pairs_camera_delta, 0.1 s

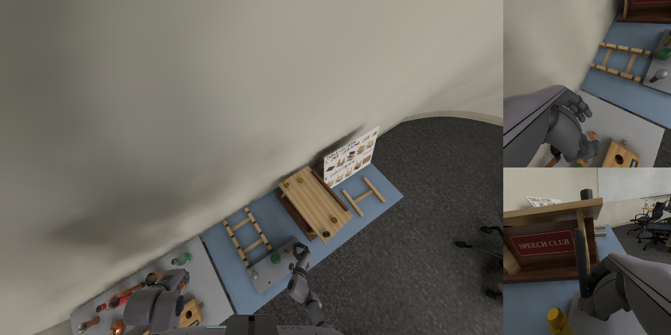R 250 432 925, -22 -29 93, 94 -31 13, 8, tips 15 35 124, 21 58 125, 5 59 125, -11 40 61, -27 38 56. L -263 465 639, 3 82 57, 1 57 -82, 42, tips 15 -19 124, 23 -75 126, 5 -75 125, -11 -40 66, -27 -37 59. Base. Head 0 67. Camera 1074, 0 -39 -92

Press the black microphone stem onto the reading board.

R: position x=-1 y=-7 z=-17 rotation rx=+0.1 ry=-0.1 rz=+0.0 grip=-8 thumb thumb_x=+2 thumb_y=+14 thumb_z=-5 index index_x=-1 index_y=-8 index_z=-3 middle middle_x=+0 middle_y=-9 middle_z=-4 ring ring_x=+0 ring_y=+0 ring_z=-2 little little_x=+0 little_y=+0 little_z=-1 | L: position x=+0 y=+0 z=+0 grip=-1 thumb thumb_x=+0 thumb_y=+0 thumb_z=+0 index index_x=+0 index_y=+0 index_z=+0 middle middle_x=+0 middle_y=-1 middle_z=+1 ring ring_x=+0 ring_y=+0 ring_z=+0 little little_x=+0 little_y=+0 little_z=+0 | base forward=+0 left=+0 turn_left=+0.0 | head pan=+0.1 tilt=+0.0
